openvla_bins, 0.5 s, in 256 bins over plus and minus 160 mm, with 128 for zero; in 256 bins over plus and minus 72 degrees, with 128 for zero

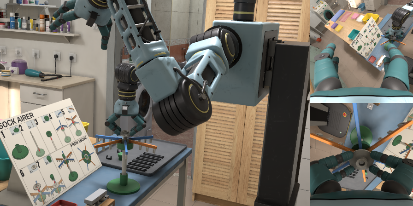R -102 115 1368, -5 97 23, -100 -5 -2, 31, tips 19 -23 109, 19 24 109, -19 24 109, -19 -24 109. L -182 -181 981, -45 37 81, 89 31 35, 112, tips 19 66 131, 19 -66 131, -19 -66 131, -19 66 131. Base. Camera 614, 5 -97 -22

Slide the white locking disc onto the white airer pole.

128 133 129 128 128 128 36 128 128 128 128 128 128 128 128 128 128 128 128 128 128 128 128 128 128 255 128 128 128 128 128 128 128 128 128 128 128 128 128 128 128
